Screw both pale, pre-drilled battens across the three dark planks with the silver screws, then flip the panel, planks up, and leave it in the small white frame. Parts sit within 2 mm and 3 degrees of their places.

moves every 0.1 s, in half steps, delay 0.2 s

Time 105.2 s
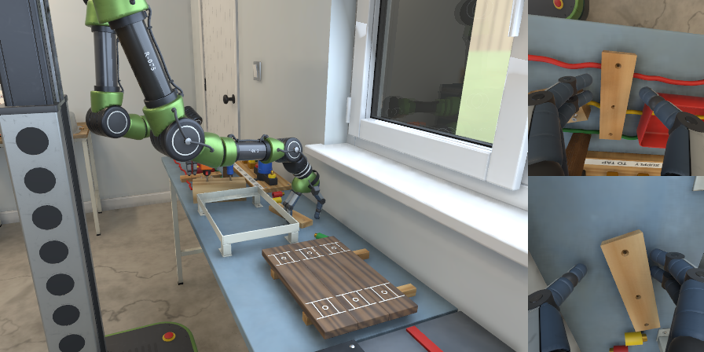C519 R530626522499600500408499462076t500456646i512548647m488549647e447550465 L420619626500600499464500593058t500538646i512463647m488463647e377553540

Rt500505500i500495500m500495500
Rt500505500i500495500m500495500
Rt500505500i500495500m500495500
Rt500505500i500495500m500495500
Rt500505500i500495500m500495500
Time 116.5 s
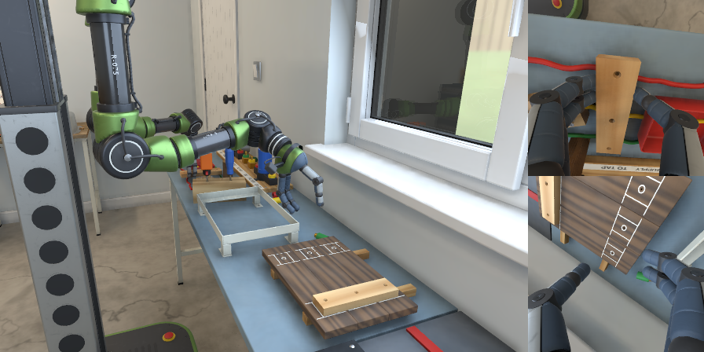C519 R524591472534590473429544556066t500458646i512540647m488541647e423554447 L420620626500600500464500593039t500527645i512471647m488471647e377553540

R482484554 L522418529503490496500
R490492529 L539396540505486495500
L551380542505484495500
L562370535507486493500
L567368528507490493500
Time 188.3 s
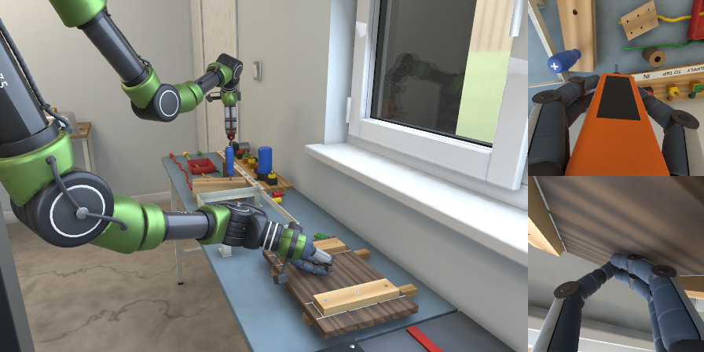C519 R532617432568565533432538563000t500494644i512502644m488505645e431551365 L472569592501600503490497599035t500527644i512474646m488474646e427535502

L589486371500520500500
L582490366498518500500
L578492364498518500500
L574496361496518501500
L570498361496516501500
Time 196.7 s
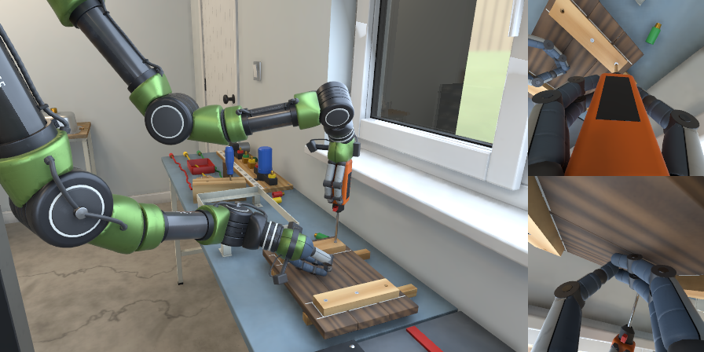C519 R532616432568565533432538563000t500495644i512503644m488505646e431550366 L544585462500600500550500587035t500526644i512474646m488474646e450536452

hold
L494520499
L494522499
hold
hold
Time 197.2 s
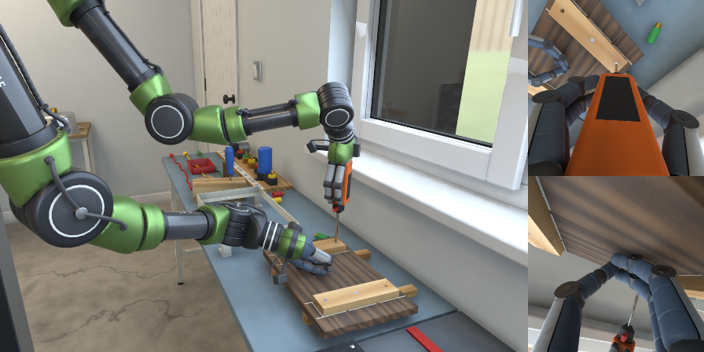C519 R532616432568565533432538563000t500495644i512503644m488505646e431550366 L544585462500600500550500587035t500527644i512474646m488475646e450537452

hold
L496506499
L496492499
L496478499
L496464501
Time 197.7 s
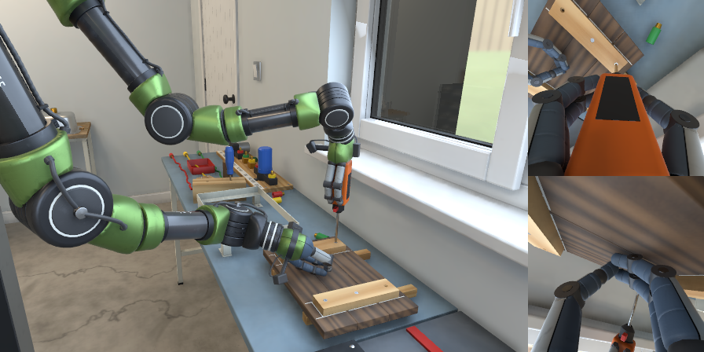C519 R532616432568565533432538563000t500495644i512503644m488505646e431550366 L544585462500600500549500587035t500527644i512474646m488475646e450537452

L490460515500500500500
L485464536500496500500
L474474569500490500500
L464482596500486502500
L452484620500484502500
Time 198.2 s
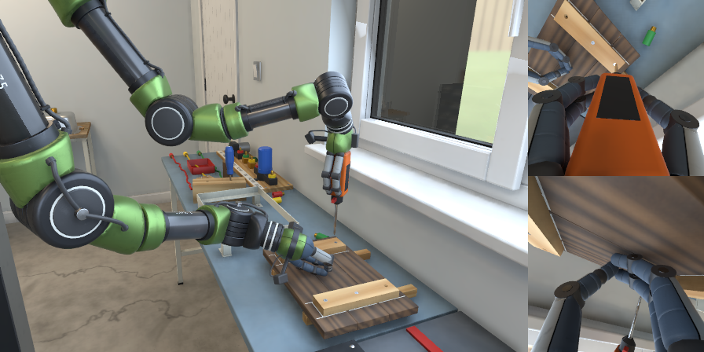C519 R533616432568565533432538563000t500495644i512503644m488505646e431551365 L543579465500600500550500587035t500527644i512474646m488474646e449537453

L443486633498482502500
L435486640498482500500
L433486640500482500500
L432484638502480500500
L430482637502480500500
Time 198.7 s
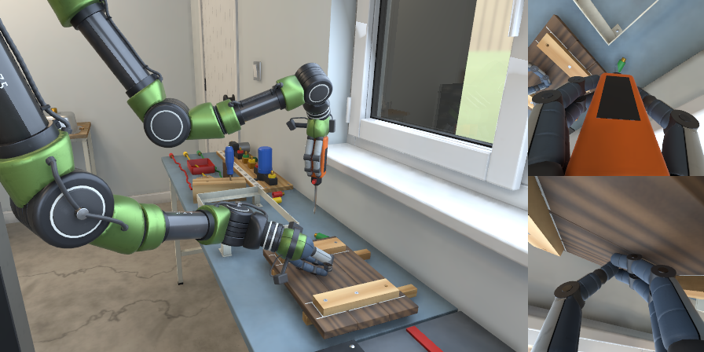C519 R533616432568565533432538563000t500495644i512503644m488505646e431551365 L531576495499600498537502593035t500527644i512474646m488474646e441541465

L428482637502480500500
L428482635502482498500
L430480635502482498500
L432480636502482498500
L434482638502482498500
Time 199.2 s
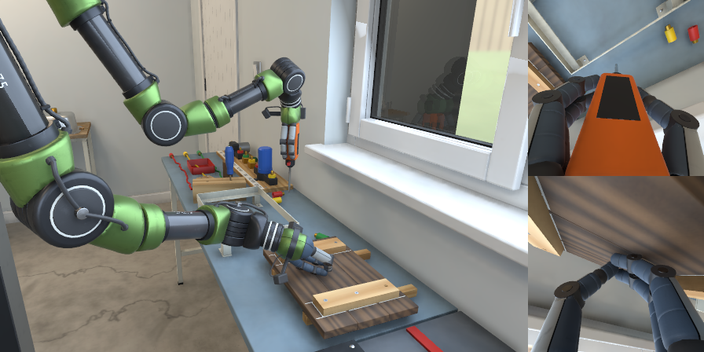C519 R533616432568565533432538563000t500495644i512502644m488505646e431551365 L516573524500600498524502597035t500527644i512474646m488474646e437542474

Ri500504502 L432484638504482499500
L428486635504482501500
Rt500501500 L424488633504484501500
L419494630502484500500
L413496627502484498500
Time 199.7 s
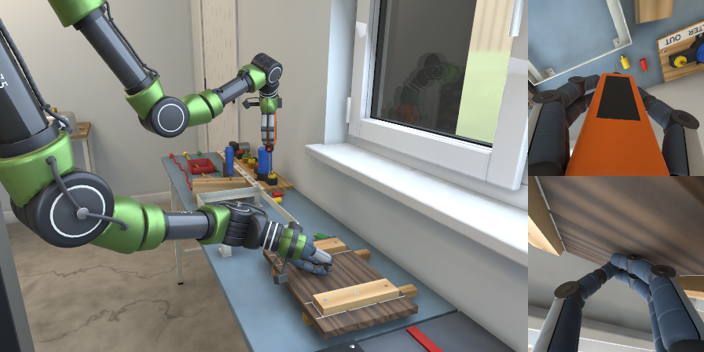C519 R532616432568565533432538563000t500495644i512502644m488505646e431551365 L499570559501600500508500600035t500527644i512474646m488474646e434539490

L404500620502482500500
L399504613502482500500
L390508605502482500500
L383514598502482500500
L376518589502482500500
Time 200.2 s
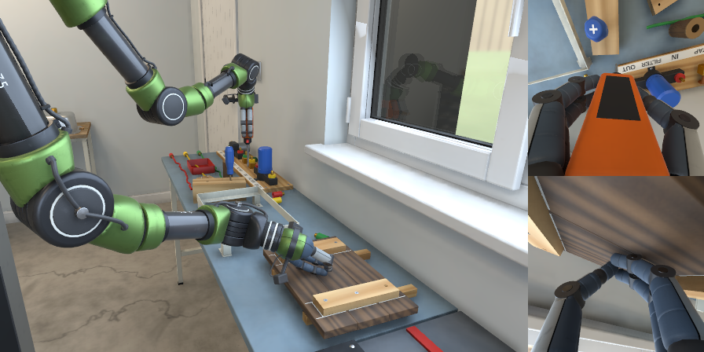C519 R532616432568565533432538563000t500494645i512502644m488505646e431551365 L478571588501600500495500600035t500527644i512474646m488474646e428534503

L373522581502484500500
L371526568500484502500
L372528559500484502500
L391528543500486502500
L413528528500488500500
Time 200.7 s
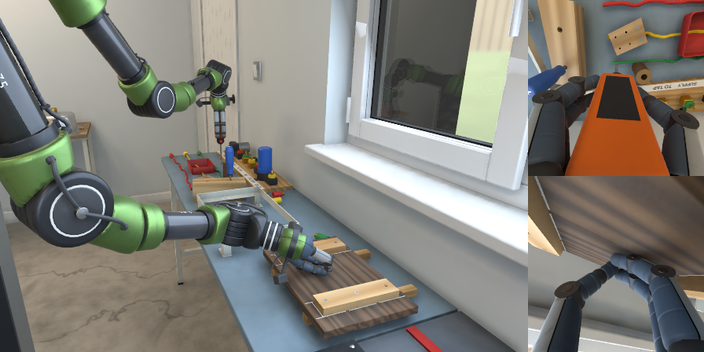C519 R532616432568565533432538563000t500494645i512502644m488505646e431551365 L450577607500600500481500598035t500527644i512474646m488474646e418532512

L448530513
L473532504
L490524499
hold
hold
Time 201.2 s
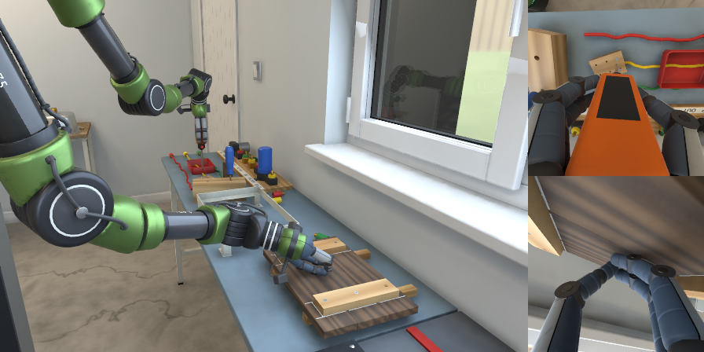C519 R532616432568565533432538563000t500494645i512502644m488505646e431551365 L435585613500600499475501597035t500527644i512474646m488474646e414532513

hold
hold
hold
L501494496
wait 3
L496502497
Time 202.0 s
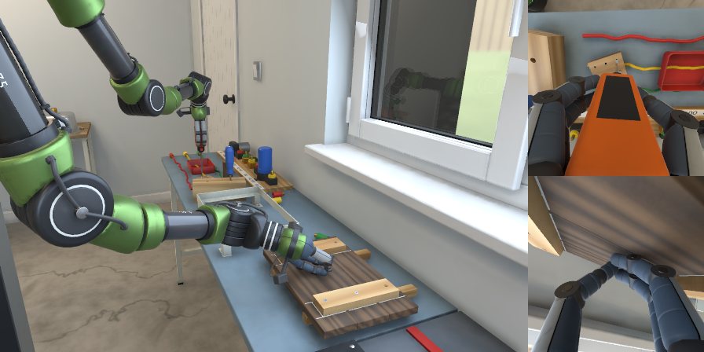C519 R532616432568565533432538563000t500494645i512502644m488505646e431551365 L435586613500600500475500597035t500527644i512474646m488474646e413532513

L492512497502498500500
L492518497
Rt500501499 L494518497
L498514498
L498514498
